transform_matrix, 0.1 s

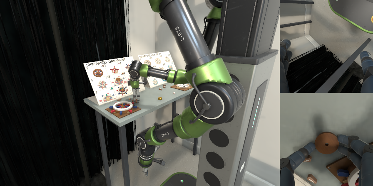R 488 -30 819, 1 0 -100, -86 51 0, 42, tips 0 -30 145, 12 29 146, -12 29 146. L 177 138 618, 34 -60 -72, -17 71 -68, 126, tips 0 75 145, 12 -74 147, -12 -74 147. Base. Camera -269 586 1225, 71 -62 -35, -67 -74 -4
right matrix: -0.514 -0.858 0.006 0.488 -0.858 0.514 0.002 -0.030 -0.005 -0.004 -1.000 0.819; gripper: 0.042; thumb: 0.000 -0.030 0.145; index: 0.012 0.029 0.146; middle: -0.012 0.029 0.146
left matrix: -0.924 -0.174 0.341 0.177 -0.357 0.713 -0.603 0.138 -0.138 -0.679 -0.721 0.618; gripper: 0.126; thumb: 0.000 0.075 0.145; index: 0.012 -0.074 0.147; middle: -0.012 -0.074 0.147
base: 0.000 0.000 0.000

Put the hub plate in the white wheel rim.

right gripper: 0.030; thumb: 0.000 -0.024 0.144; index: 0.012 0.024 0.146; middle: -0.012 0.024 0.146
